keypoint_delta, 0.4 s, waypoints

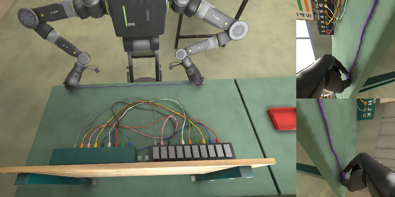R -531 796 551, -72 69 -5, 4 -2 -100, 1, tips 14 34 124, 16 58 126, 6 44 72, -10 40 64, -21 40 58. L 307 796 574, 72 69 -1, 0 2 100, 2, tips 15 -35 124, 16 -59 126, 6 -44 73, -10 -40 65, -21 -39 59. Base. Camera 809, -3 87 50, 100 3 0

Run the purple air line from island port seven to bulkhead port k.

R500495497502501497501502506t503523491i504477489m500500495r500500496l501501497 L500495498498502495498502504t503479492i504523490m500500496r500500495l501500496 B500500500
